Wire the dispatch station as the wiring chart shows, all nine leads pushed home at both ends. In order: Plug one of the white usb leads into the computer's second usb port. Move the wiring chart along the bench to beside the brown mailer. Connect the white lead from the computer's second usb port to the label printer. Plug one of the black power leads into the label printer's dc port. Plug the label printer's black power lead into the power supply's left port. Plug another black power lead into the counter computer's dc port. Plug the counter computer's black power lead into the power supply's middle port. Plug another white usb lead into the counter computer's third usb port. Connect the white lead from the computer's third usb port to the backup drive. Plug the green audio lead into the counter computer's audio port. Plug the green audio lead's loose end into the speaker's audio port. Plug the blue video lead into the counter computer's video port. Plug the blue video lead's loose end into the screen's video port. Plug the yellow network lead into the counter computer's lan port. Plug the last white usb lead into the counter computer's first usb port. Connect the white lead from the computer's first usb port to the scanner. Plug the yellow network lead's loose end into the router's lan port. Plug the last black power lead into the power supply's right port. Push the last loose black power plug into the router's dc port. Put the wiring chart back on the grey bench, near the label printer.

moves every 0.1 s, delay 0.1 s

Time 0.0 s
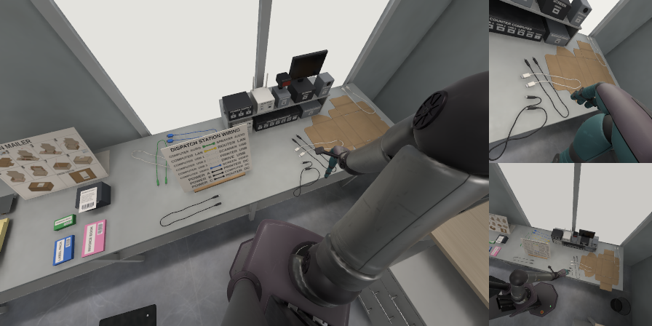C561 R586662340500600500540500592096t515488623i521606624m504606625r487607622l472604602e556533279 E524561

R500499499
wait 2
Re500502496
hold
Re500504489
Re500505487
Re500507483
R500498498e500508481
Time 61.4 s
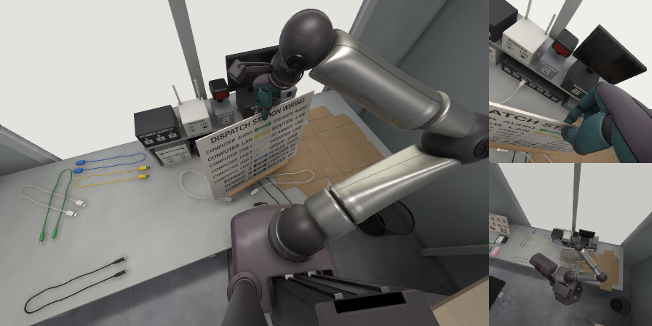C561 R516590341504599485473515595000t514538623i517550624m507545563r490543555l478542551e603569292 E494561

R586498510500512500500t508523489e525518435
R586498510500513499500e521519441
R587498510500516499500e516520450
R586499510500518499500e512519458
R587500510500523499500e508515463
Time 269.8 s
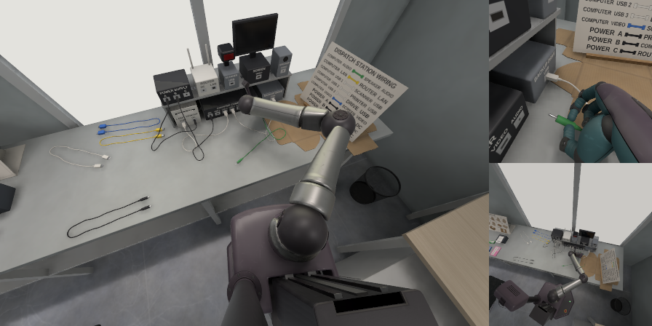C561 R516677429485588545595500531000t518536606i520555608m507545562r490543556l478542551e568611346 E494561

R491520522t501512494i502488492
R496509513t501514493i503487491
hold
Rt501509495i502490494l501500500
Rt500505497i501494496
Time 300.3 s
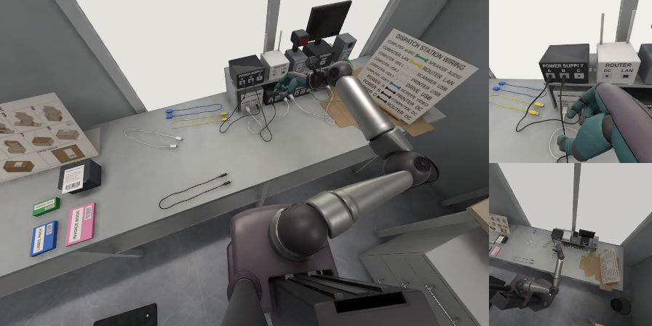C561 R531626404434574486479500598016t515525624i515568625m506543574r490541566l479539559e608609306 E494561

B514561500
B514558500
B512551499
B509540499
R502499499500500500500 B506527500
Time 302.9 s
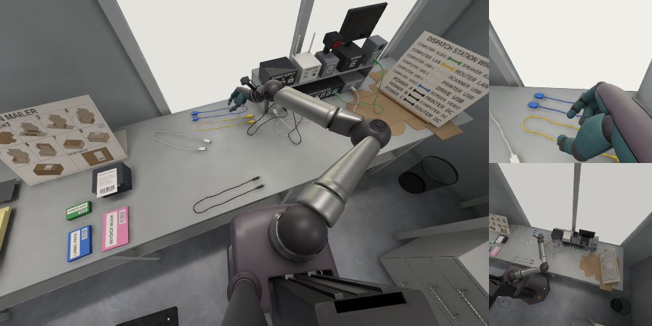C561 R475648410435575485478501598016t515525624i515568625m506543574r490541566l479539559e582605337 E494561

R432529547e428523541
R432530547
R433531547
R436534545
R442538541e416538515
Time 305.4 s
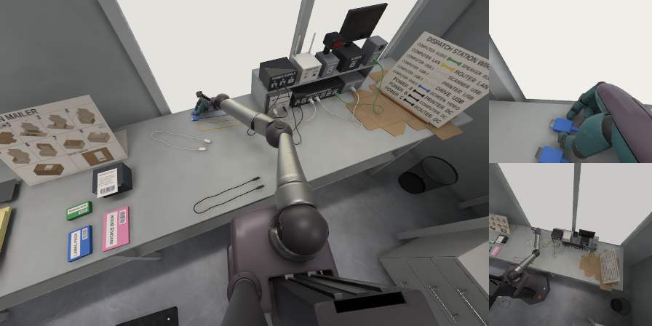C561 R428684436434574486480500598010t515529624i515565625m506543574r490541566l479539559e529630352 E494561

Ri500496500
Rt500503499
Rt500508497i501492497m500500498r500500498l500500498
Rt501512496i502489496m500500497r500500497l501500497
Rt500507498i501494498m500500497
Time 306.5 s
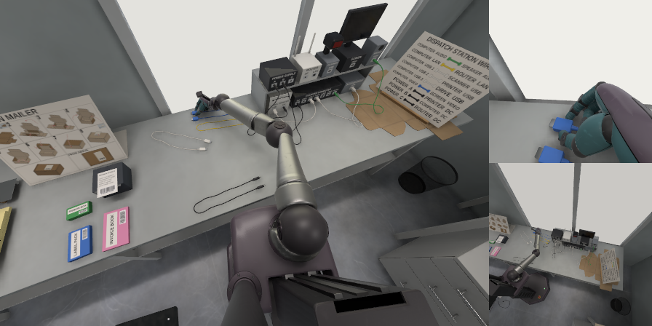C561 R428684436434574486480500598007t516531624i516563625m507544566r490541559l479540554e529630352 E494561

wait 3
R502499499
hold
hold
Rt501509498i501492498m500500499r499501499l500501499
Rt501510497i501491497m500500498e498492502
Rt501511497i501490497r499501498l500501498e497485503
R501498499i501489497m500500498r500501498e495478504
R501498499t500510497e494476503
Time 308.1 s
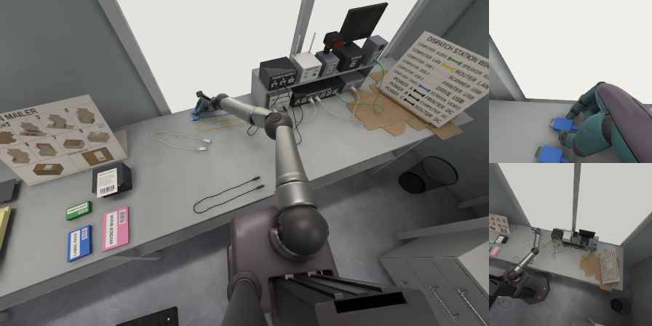C561 R428683435434574486480500598007t516532624i515563625m507545563r490543556l478542551e526618353 E494561

R502484499499501501500e494476501
R502466499499502503500e501467500
R502444499499504504500e505455500
R502429499499505506500e509445495
R502419498499507507500e510441493
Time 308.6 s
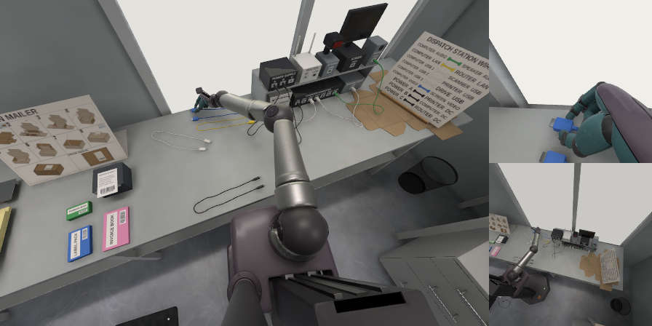C561 R428671435431572488483500598007t516532624i515563625m507545563r490543556l478542551e526604353 E494561

R502414498499508509500e510440489
R502413497499510511500
R502413496499511513500
R502413496499514516500
R502413495500516518500
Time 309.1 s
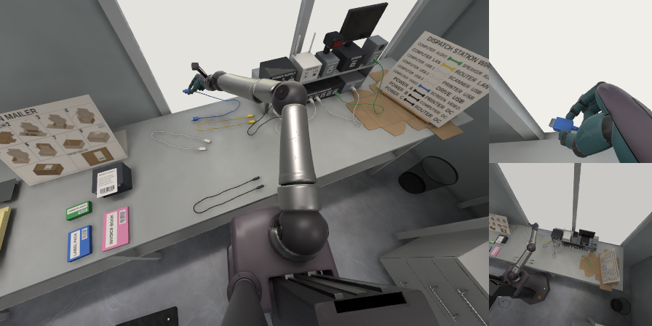C561 R428641435422562496494500600007t515532624i515563625m507545563r490543556l478542551e530580348 E494561

R501414495501517520500
R500414494502518522500
R500415494503519522500
R500415494504520523500
R500414494505520522500
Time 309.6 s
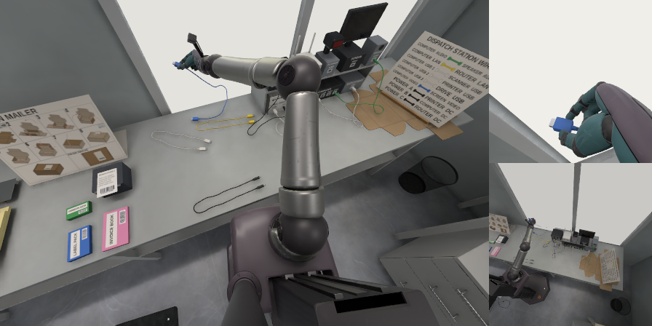C561 R427608435410540516517500598007t515532624i515563625m507545563r490543556l478542551e524558335 E494561

R500414494507521522500t501511497i502488497
R499413494508521522500t501513496i502486495
R499413494509521522500t502516495i503483494
R499412494511521521500t502519494i503481493
R499412494512520520500t502521492i503479492
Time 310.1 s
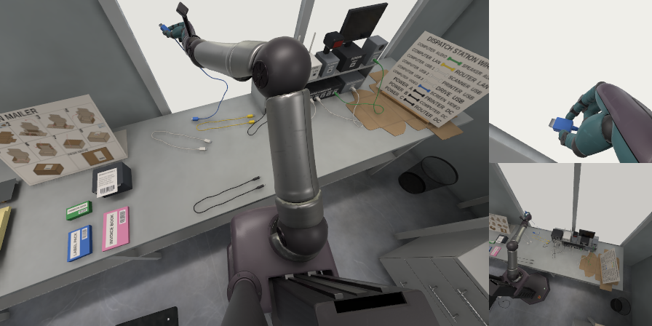C561 R427575434410511542543500590007t515532624i515562625m507544563r490543556l478542551e508544316 E494561

R498413494512520519500t502524491i504477491
R497414494512519518500m500501500
R496415494512518516500
R498416494511516513500t503523491
R511424489507515509500
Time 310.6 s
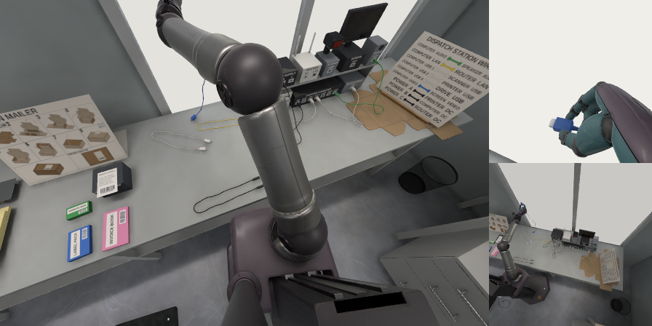C561 R426538433426480564565499576006t515533624i515562625m507545563r490543556l478542551e497544308 E494561

R529434481503516504500t502518494i503482494
R548452471500518501500t501510497i502489497m500500499
R562469463499521499500t501509498i502490497
R570484459498523498500t501511497i502487496
R574493457497524498500t501515495i502484494m500500501
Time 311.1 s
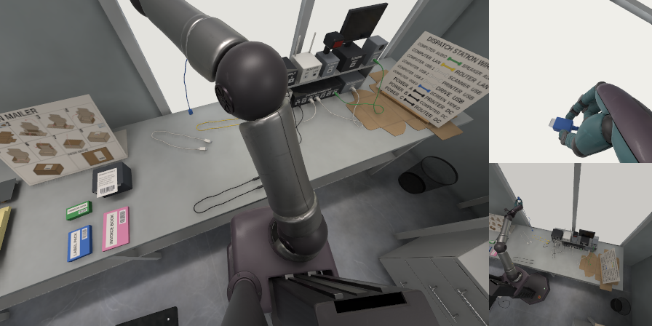C561 R443520424444477579582500558007t515532624i516563625m507545562r490543556l478542551e503536298 E494561

R575497456496525498500t502518494i503482494
R576499456496525499500t502521493i503480493
R576500457496525499500t503523491i504478491
R576500457497525499500t503524491i504477491
R576499458497525499500
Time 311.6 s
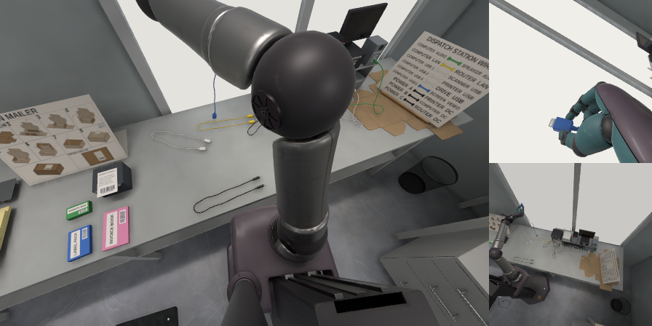C561 R469519410468481593595500532006t516533624i515562625m507545563r490543556l478542551e515528284 E494561

R576499458496526499500
R576499458496526500500
R576499458496526500500
R576499458496525500500
R576499459496525500500
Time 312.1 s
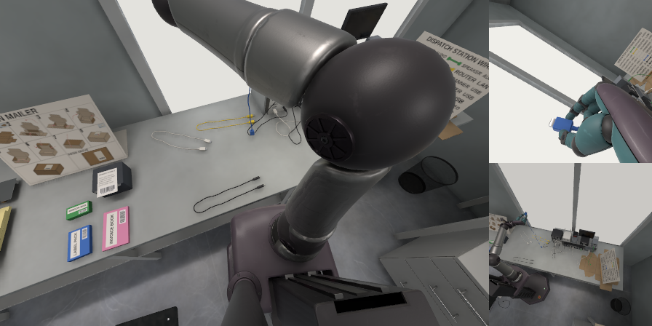C561 R498519395500487599600500500006t516533624i515562625m507545563r490543556l478542551e525525274 E494561

R576499459497525501500
R576499459497526501500
R576499460497526501500
R575498461497525501500
R558499469497519501500
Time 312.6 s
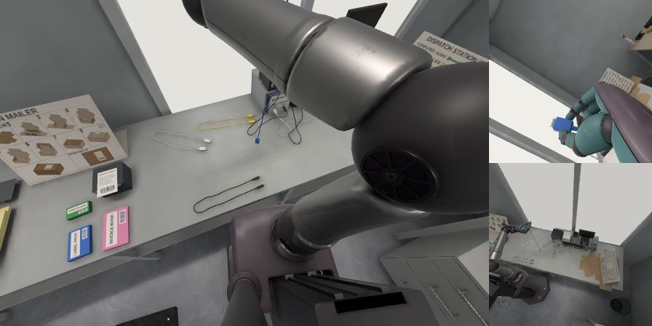C561 R531519378535492593594500465006t516533624i515562625m507545563r490543556l478542551e533525266 E494561

R537499480
R517499491499506501500
R506500497500503500500t502518494i503482494
Rt501510497i502489497m500500499
Rt501509497i502490497
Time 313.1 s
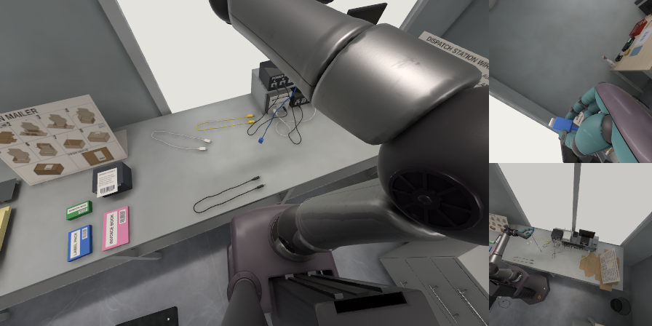C561 R540519373545494589589500455007t516532624i515563625m507545563r490543556l478542551e534525263 E494561

hold
hold
hold
hold
R522500488499508501500
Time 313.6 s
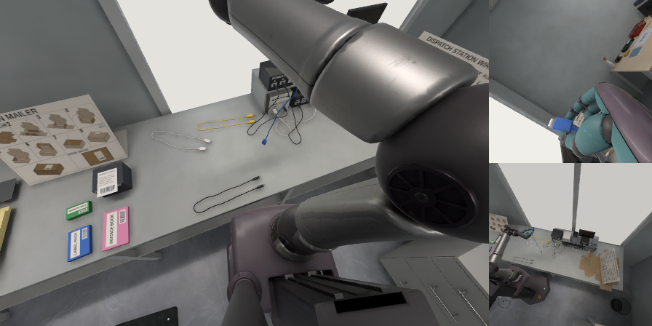C561 R540519373545494589589500455007t516531624i516563625m507545562r490543556l478542551e534525264 E494561

R544500478498515502500
R565500469498521502500
R574501468498522502500
R579505476498519502500
R581510487498515502500
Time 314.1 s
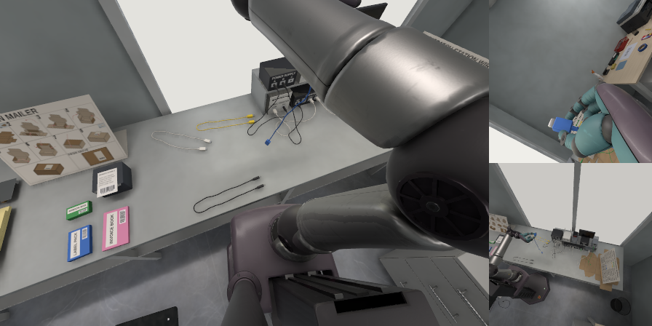C561 R558520365562496579579500438007t516531624i516563625m507545562r490543556l478542551e536525260 E494561

R580516504498507502500
R577522520498501502500t502512497i501489497m500500501
R572526535499493501500t502514496i502486495
R567529546499489501500t502517495i502484494
R563530552500485500500t502519494i503481493
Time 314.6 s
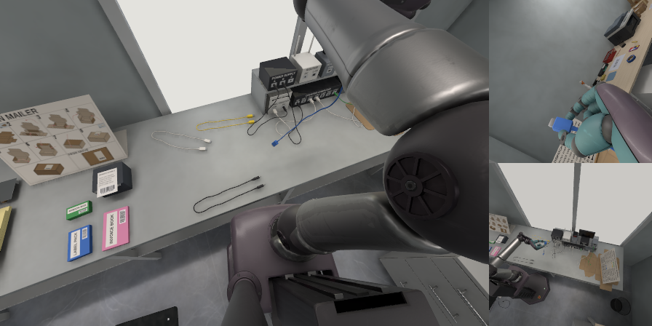C561 R588527370566499575575500434007t516532624i515562625m507545563r490543556l478542551e533525264 E494561

R561531555500484500500t502522492i503479492
R560531556500483500500t502524491i504477491
R559532557499482501500e486508560
R559532557499482501500
R558532557500482501500
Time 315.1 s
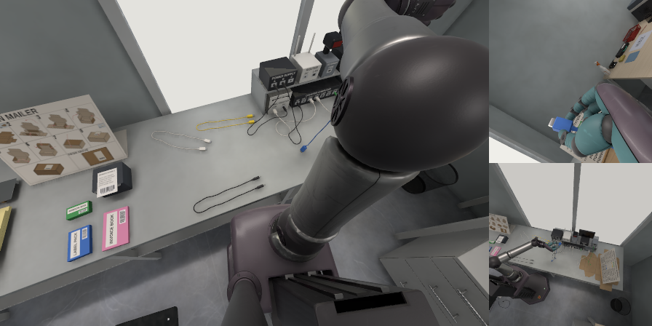C561 R610538391550499587587500450006t516532624i515562625m507545563r490543556l478542551e527526284 E494561

R558532557500482500500
R559533557499482500500
R560535557499483501500
R559537557498483501500
R557542555497483502500
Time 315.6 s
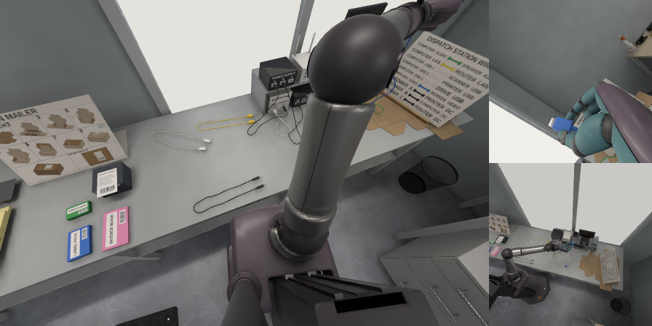C561 R631549414529499596596499471006t516532624i515562625m507545563r490543556l478542551e536536310 E494561

R553548552495482502500
R543557545493483502500
R531565537490484502500
R515572527487486502500
R502576519484487501500
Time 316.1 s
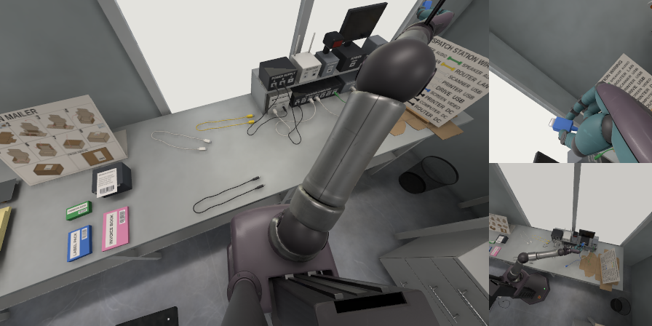C561 R648573434506510599600500494006t516532624i515562625m507545563r490543556l478542551e564549316 E494561

R491579513482488500500
R485580509481489500500
R483581507480490499500t502520493i504480493
R482582506480490499500t501512496i502487496
R481581506480490498500t501509497i501490497
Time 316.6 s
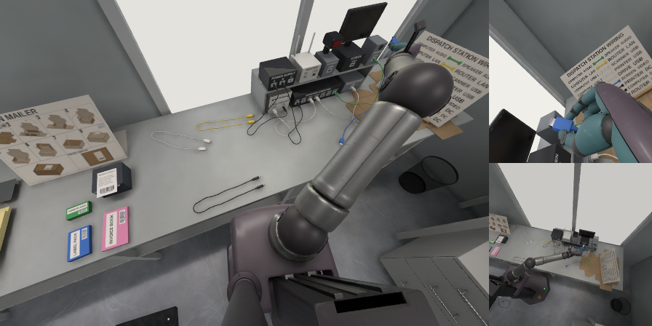C561 R644602438494532595600500507007t516532624i517562625m507545563r490543556l478542551e575557318 E494561

R481582507480490498500
R481581506480490497500t501510497
R481582507480490497500
R481582507480490496500
R481582508480491495500
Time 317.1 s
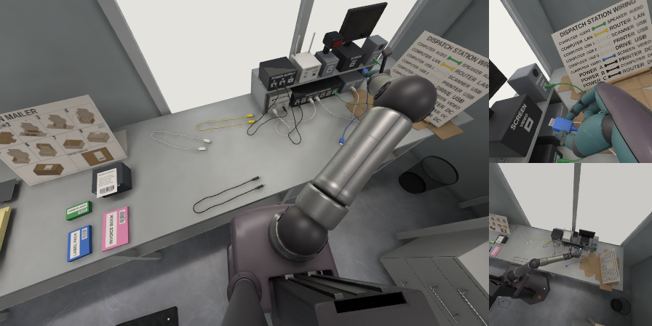C561 R637634440483555582598500520008t516531624i515562625m507545563r490543556l478542551e579568324 E494561

R481581511481491495500
R480580515483492495500
R480574523487494496500
R480566531491496497500
R482549534
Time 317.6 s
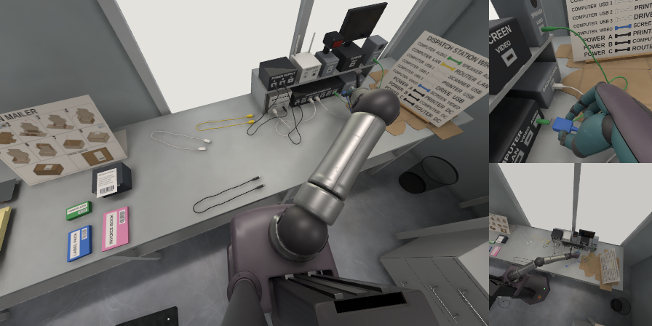C561 R629668447479574564595500531008t516531624i515562625m507545563r490543556l478542551e576587337 E494561

R484534531t501513496i502487496
R489518521t501516496i502485495
Rt501514496i502487496
Rt501510497i502490497
hold
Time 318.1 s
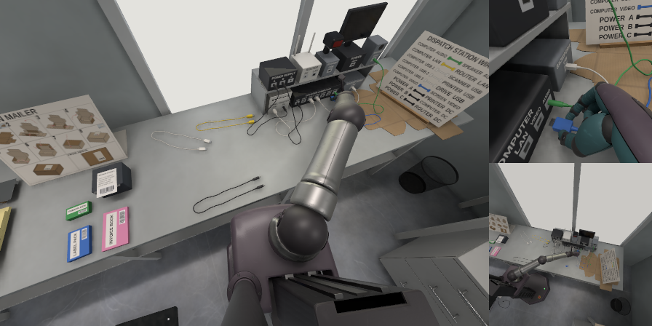C561 R626677455479575562595500532007t516532624i515562625m507545563r490543556l478542551e572600343 E494561

hold
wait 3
R498498499
hold
hold
hold
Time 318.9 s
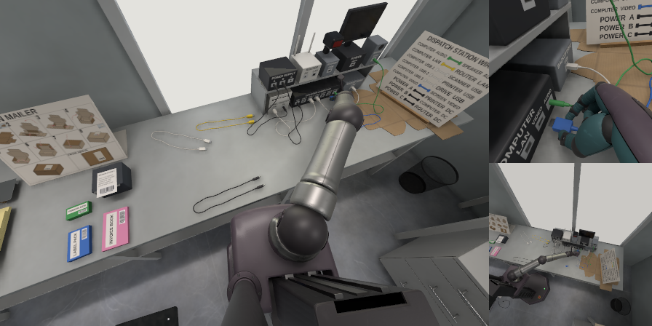C561 R625677455479575562595500531007t516531624i516562625m507545563r490543556l478542551e572600343 E494561

R499499499
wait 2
R498498503499499499500
R496498507498499499500
R495498509
R495498509
R496498507499500499500
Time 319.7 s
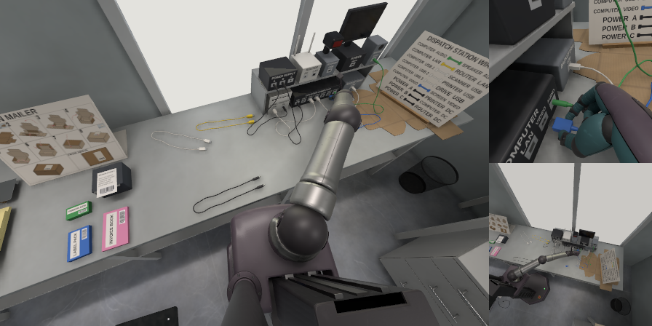C561 R624677457479577561595500532007t516531624i516562625m507545563r490543556l478542551e570603344 E494561

R497499506
R497498504500502499500
R496499503500504500500
hold
Rt502511497i501488496
